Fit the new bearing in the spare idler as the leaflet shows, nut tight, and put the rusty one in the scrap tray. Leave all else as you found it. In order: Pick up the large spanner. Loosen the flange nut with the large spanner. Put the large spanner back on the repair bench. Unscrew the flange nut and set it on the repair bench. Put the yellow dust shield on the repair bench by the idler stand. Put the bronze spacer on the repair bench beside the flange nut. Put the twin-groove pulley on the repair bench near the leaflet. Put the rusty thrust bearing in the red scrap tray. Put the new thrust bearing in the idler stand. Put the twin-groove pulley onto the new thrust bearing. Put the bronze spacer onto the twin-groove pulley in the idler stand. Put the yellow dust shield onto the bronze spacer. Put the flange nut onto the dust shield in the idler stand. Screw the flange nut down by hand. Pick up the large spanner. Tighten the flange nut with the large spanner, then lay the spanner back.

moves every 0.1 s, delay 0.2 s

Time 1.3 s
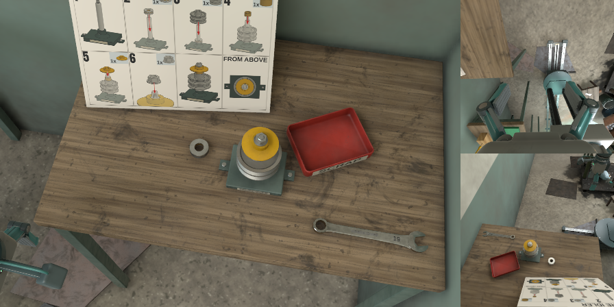C565 R428675285500600500483500401096e405625277

hold
B503500500
B511500500
B522500500
B533500500
B543500500
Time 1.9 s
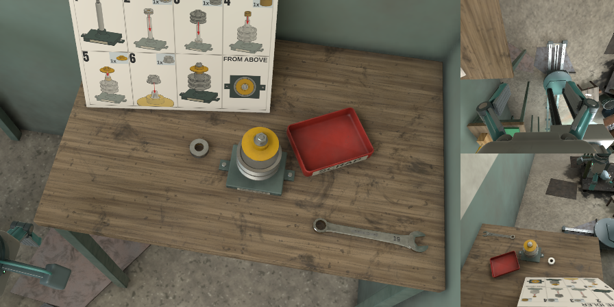C565 R430674284500600500483500401096e407625277

B551500500
B557500500
B563500500
B566500500
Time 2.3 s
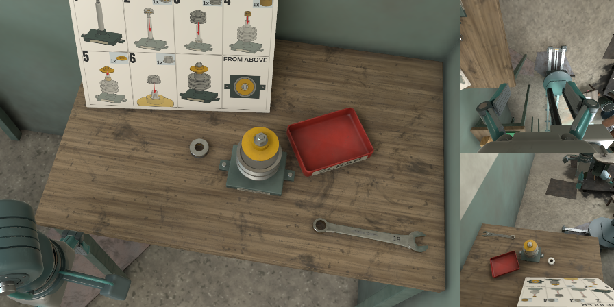C565 R450675281500600500483500401096e424625274

B568500500
B568500500
B566500500
B561500500
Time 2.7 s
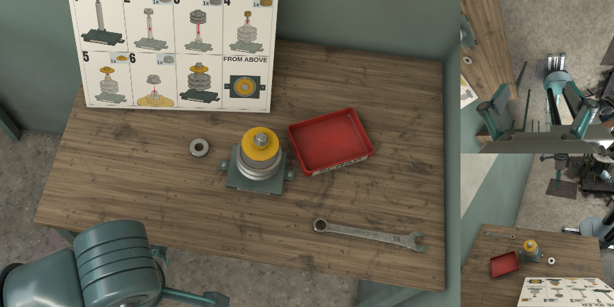C565 R478675276500600500483500401096e452625269

B555500500
B549500500
B540500500
B531500500
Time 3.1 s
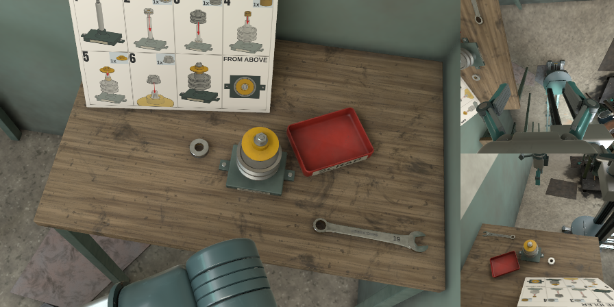C565 R503675272500600500483500401096e478625265

B520500500
B509500500
hold
hold
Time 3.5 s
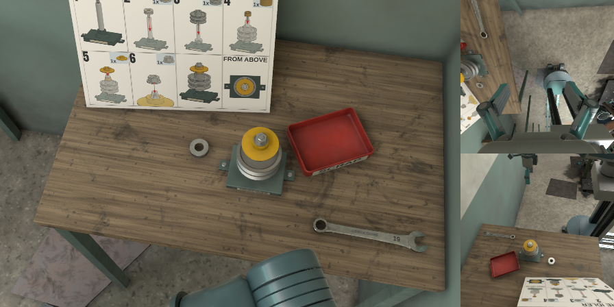C565 R515675270500600500483500401096e492625262

R504504505500500500460 B501500500
R511511511500500500460
R521520522500500500460
R529527532500500500460
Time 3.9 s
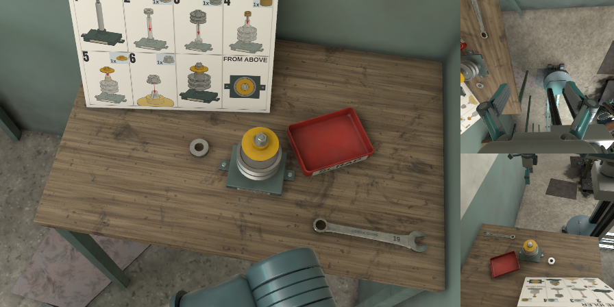C565 R516675270500600500483500401094e492625263

R535533540500500500463
R539536543
R539537543
R539538543
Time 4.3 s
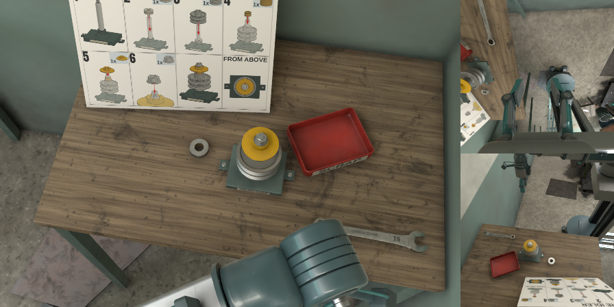C565 R526685281500600500483500401044e501632271

R539539542
R539540542
R538542541
R537543540
